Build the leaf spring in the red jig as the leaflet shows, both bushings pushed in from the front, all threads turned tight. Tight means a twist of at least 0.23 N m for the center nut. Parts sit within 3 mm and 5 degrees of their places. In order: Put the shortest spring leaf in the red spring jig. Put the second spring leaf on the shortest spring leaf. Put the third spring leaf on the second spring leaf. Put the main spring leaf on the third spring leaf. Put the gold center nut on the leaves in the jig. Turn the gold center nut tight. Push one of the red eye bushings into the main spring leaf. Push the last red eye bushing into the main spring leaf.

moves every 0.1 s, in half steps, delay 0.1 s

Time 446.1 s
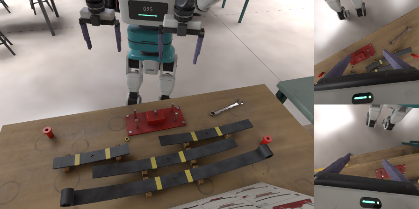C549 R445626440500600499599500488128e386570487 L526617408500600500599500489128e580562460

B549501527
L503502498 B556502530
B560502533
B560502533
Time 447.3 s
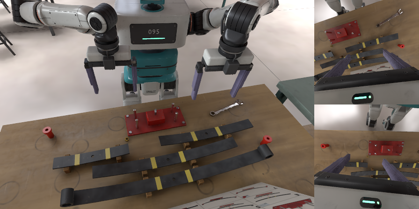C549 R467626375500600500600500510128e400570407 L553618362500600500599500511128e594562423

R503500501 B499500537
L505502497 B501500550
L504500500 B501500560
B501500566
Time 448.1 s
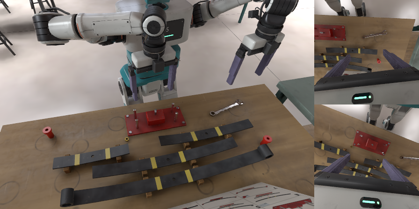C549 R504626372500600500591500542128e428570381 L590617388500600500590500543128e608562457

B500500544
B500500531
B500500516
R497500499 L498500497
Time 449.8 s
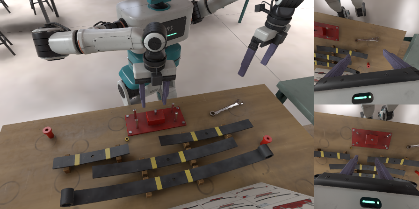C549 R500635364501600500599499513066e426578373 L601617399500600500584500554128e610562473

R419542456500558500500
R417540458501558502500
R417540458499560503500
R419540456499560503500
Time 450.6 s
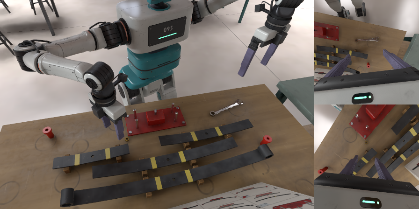C549 R463653345501600500570500428066e399597384 L601617399500600500584500554128e610562473

R433538464499572503500
R439538467498554501500
R447540472498528501500
R462538481498512501500
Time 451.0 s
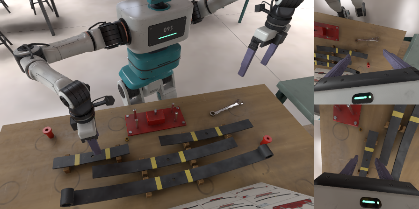C549 R448662337501600500528500404066e394603389 L601618399500600500584500554128e610562473

R479532489
R491520494
R496510498
hold
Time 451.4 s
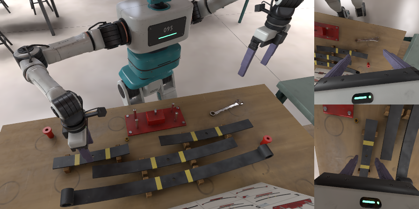C549 R442669334500600500522500403066e392605391 L601617399500600500584500554128e610562473

hold
R500500500
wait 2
R501518502
R502534503
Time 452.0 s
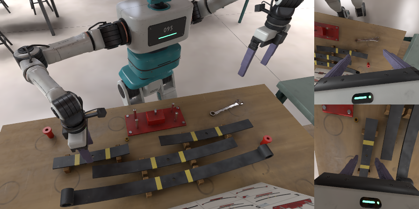C549 R442669334500600500523500403066e392605391 L601617399500600500584500554128e610562473

R502538503
R503534501
R502528499
R500524500
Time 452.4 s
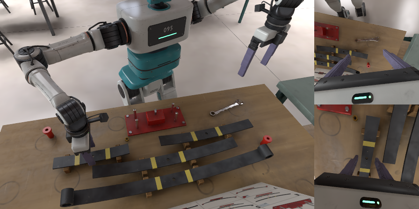C549 R442677334500600500523500403066e392606391 L601617399500600500584500554128e610562473

R498514501
R500506500
hold
hold
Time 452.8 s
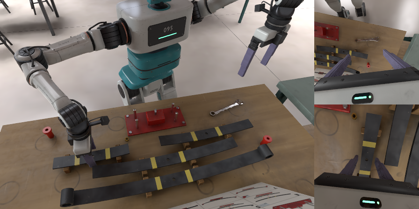C549 R442681334500600500523500403066e392606391 L601617399500600500584500554128e610562473

hold
R500500500500500500460
R500500500500500500460
R500500500500500500460
R500500500500500500460
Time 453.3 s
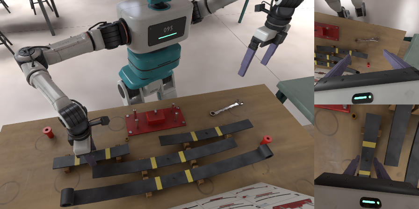C549 R442681334500600500523500403046e392606391 L601617399500600500584500554128e610562473

R500500500502500499490
R500500500502500499490
R500500500500500500490
hold
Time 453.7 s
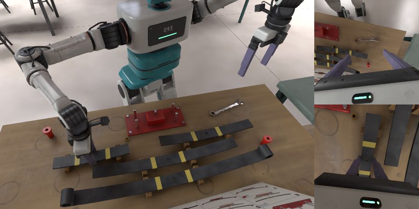C549 R442681334500600500523500403044e393606390 L601617399500600500584500554128e610562473

hold
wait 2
R501478502
R506456506
R519438512
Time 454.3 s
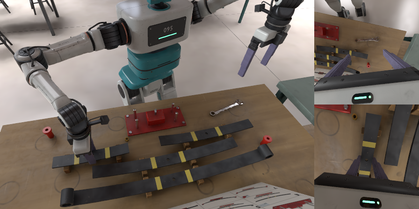C549 R442678335500600500522500403044e392606391 L600618399500600500584500554128e610562473

R531430523
R547430537
R560438550
R568448556
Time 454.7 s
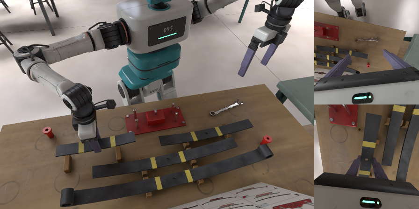C549 R450664341500600500522500403044e393605390 L601617399500600500584500554128e610562473

R572458559e521474480
R576470561e526464477
R577478563
R577486563
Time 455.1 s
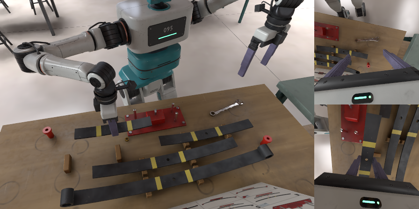C549 R467656354500600500522500403044e398599385 L601618399500600500584500554128e610562473

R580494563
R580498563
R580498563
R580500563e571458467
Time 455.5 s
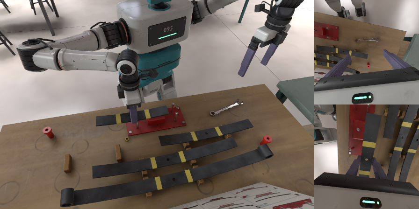C549 R484656368500600500522500403044e408592378 L601618399500600500584500554128e610562473

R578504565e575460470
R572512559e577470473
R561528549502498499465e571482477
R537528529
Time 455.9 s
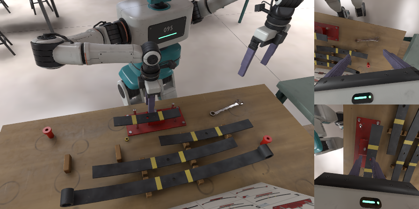C549 R500658381499600499523499403034e424584371 L601617399500600500584500554128e610562473

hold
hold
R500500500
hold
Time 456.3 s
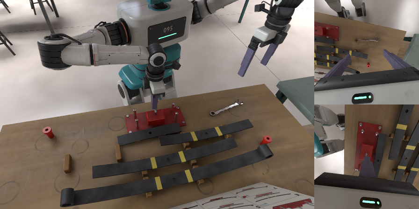C549 R503660384500600500523500403000e430583369 L600617399500600500584500554128e610562473

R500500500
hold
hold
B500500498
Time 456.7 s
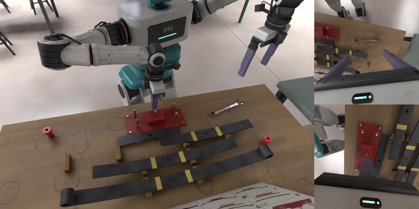C549 R503660384500600500523500403000e430583369 L601617399500600500584500554128e610562473

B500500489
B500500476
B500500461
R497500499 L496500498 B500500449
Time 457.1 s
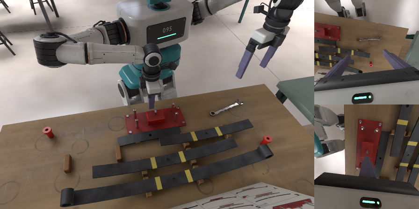C549 R498660384500600500518500402000e426583372 L596618394500600500587500549128e610562469

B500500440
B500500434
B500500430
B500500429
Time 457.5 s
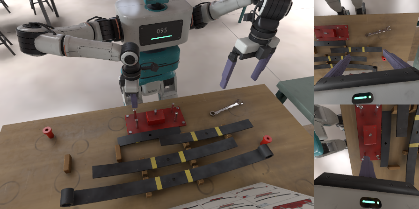C549 R479660385500600500499500400000e407583386 L577618377500600500595500532128e605562449

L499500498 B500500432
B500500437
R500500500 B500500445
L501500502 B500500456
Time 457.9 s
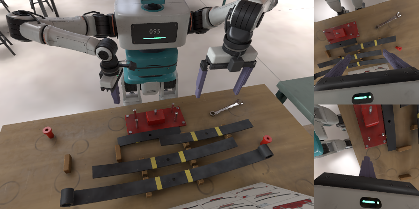C549 R460660391500600500479500402000e389583408 L554618362500600500599500512128e596562427

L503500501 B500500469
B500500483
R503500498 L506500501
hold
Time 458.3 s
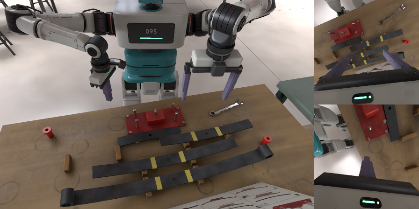C549 R452660394500600500471500404000e382583419 L544618358500600500600500504128e590562417

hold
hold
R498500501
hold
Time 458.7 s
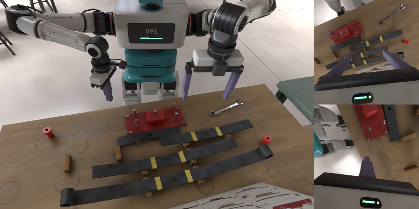C549 R453660394500600500471500404000e382583419 L545618359500600500600500504128e590562417

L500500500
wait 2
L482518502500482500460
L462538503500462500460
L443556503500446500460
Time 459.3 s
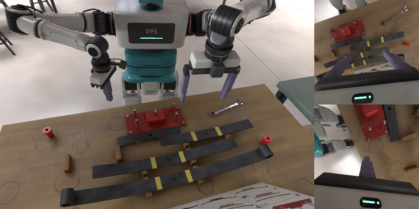C549 R453660394500600500471500404000e382583419 L542620359500600500599500514128e590562417

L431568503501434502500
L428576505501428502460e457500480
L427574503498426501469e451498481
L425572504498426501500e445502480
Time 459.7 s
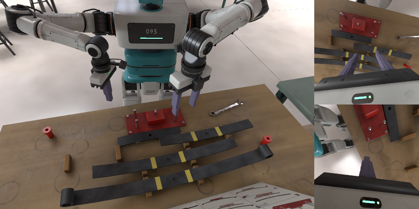C549 R453660394500600500471500404000e382583419 L527636360500600501580500560058e582563413

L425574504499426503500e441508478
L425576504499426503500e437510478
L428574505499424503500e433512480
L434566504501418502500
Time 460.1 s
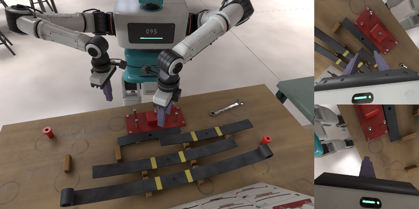C549 R453660394500600500471500404000e382583419 L511652361500600500534500594057e568564408

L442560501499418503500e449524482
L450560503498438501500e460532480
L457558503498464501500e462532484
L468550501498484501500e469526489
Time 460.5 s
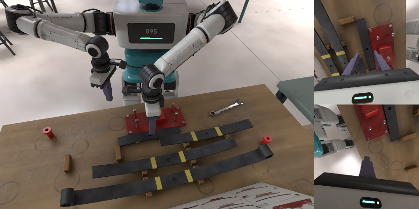C549 R453660394500600500471500404000e382583419 L498666362499600500483500598057e556570404

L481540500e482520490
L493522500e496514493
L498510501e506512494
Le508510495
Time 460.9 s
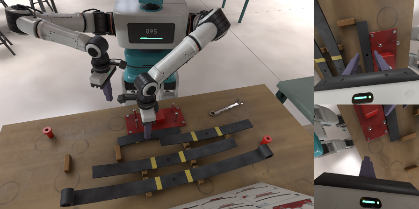C549 R453660394500600500471500404000e382583419 L495674362499600499479500598057e551575402

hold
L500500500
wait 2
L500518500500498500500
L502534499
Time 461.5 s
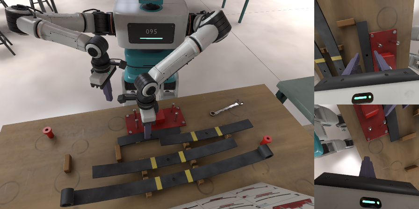C549 R453660394500600500471500404000e382583419 L494674362499600499479500598057e552576401

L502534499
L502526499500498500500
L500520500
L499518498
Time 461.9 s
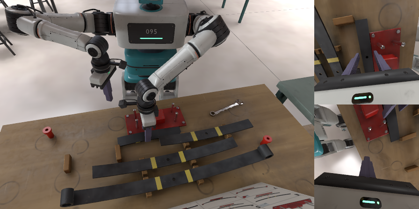C549 R453660394500600500471500404000e382583419 L495681361499600499477500597057e551579399

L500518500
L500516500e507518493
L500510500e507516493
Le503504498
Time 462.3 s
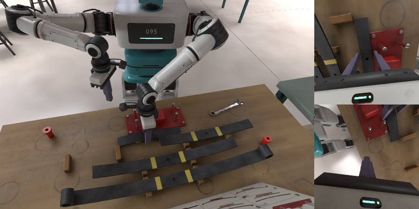C549 R453660394500600500471500404000e382583419 L495684361499600499477500597057e551582398

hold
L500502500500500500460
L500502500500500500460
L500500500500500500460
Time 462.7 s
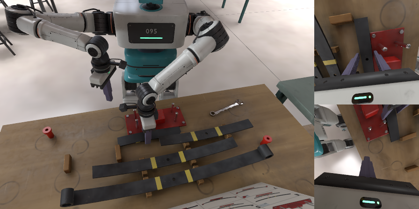C549 R453660394500600500471500404000e382583419 L495685362499600500477500597057e552583398

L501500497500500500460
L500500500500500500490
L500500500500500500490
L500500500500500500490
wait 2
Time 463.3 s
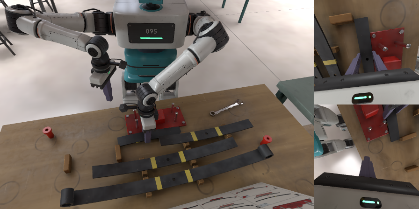C549 R453660394500600500471500404000e382583419 L495685361499600500477500597044e552583398

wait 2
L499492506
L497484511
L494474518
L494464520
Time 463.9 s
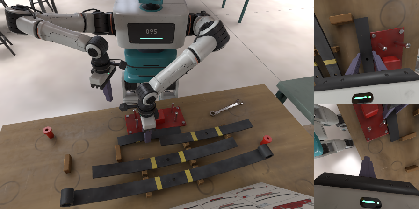C549 R453660394500600500471500404000e382583419 L495684362499600499478501597044e552582398

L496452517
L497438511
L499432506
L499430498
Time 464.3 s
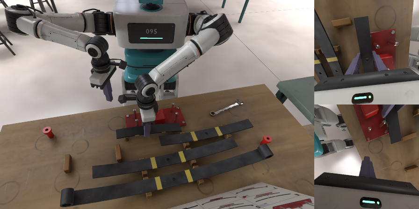C549 R453660394500600500471500404000e382583419 L494675365499600500478500597044e554577400

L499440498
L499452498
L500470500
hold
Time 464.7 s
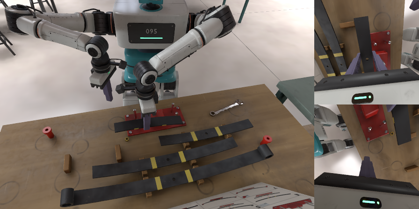C549 R453660394500600500471500404000e382583419 L494663364498600500477500597044e555572402

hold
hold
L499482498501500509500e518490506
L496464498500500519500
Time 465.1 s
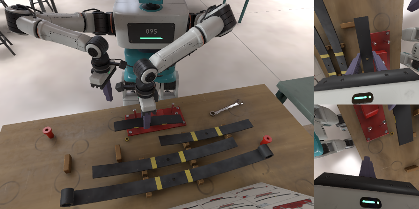C549 R453660394500600500471500404000e382583419 L494661364498600500477499597044e555571403

L496446498501500528500
R502496499499500498540 L494438499502502534500
R510482489499500491540 L496432498504502537500
R521464477499502479540 L496432498504500537500
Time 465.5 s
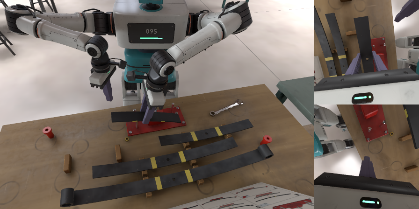C549 R453659394502600500471500404000e382583419 L493650364474597501479493597044e568569404

R531446467499502468540 L493432497503500536500
R537432458499502461540 L493432497503500536500
R542426455498502459540 L496430498504500537500
R544424454497502457526 L496430498503500538500e552524512
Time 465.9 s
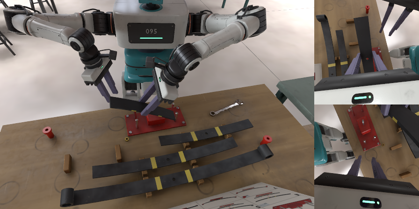C549 R460646386527596499470507405051e378585423 L491635363448585504482485597044e584573407

R543422452499504456500 L496428498503500538500e545524512
R541420453499504456500 L496428498504502537500e541530510
R541420453497502457500 L497428495503502538500e538534507
R540420451497502457500 L500430496503500538500e535534507
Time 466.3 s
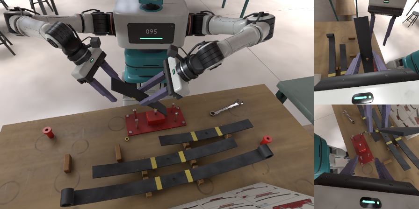C549 R470629375556582496472515405066e376588425 L491620362425566506489478597044e595580409

R540418451499504456500 L501430497504500537500
R540418454497504454500 L501432494504500537500
R538418455496504455500 L505438492503500538500
R536420456497504457500e508514486 L510442489503502538500
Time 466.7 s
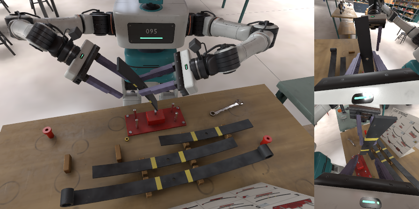C549 R478611364580559494476522405066e376591423 L491605361409542508496473596044e602588410

R532432464499502456500e502520492 L513446487503502538500
R527446471497502457500 L515452483503500538500
R527452471498504466500 L521462480503500538500
R533454470499502479500 L527472476504500537500
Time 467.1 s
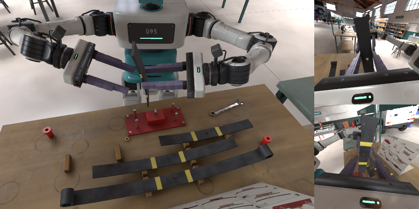C549 R485597356595531491482527405066e377595420 L494594357401513509505472596044e605599410

R537466477498500489500 L529482475504500537500
R533482484 L529490475503502538500
R519494493 L528490478502502534500
R509498499 L528484478503500527500e490530495
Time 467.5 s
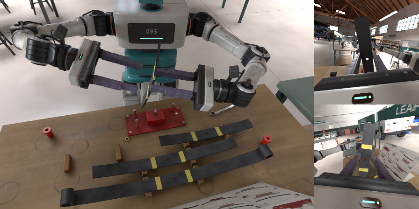C549 R492590351596525491484527405066e382596414 L501592351402485509513472595044e605612409

L520470483502500515500
L513464490
L507470496
L502486499
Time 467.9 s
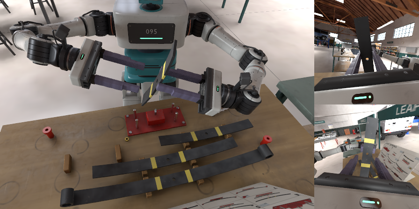C549 R493590351596524490484527405066e383596414 L505586348403476509516472595044e603615408

R500500500 L500494500499500503500
hold
hold
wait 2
R516502499502498503500
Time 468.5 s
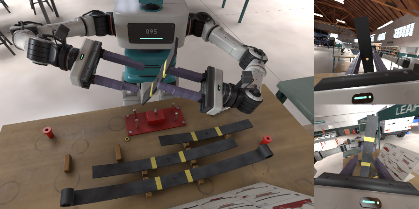C549 R493590351596525490484527405066e383596414 L505585348403476509516473595044e603614408

R531504497501496506500
R537504496500496507500
R534506498500496507500 L500496500
R528504499
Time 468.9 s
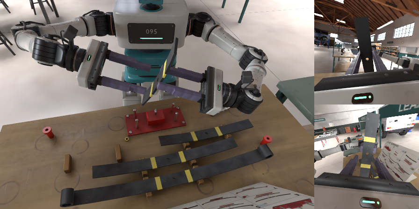C549 R498591351596528493485527405066e387594410 L505585348403476509516472595044e603614408

R521504499
R518504498
R517506501
R512504500
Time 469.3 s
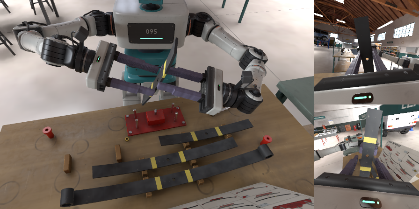C549 R504592350595530494485527405066e390593408 L505585348403476509516472595044e603614408

hold
hold
R498498501500500500460
R499498503500500500460
R501498502500500500460
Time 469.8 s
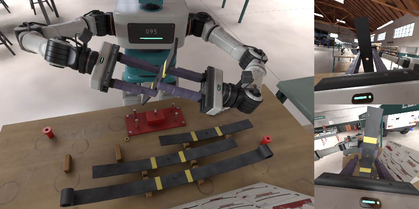C549 R505593350595530494485527405066e391593407 L505585348403476509516472595044e603614408

hold
hold
R498500501500500500460
R499500503500500500490
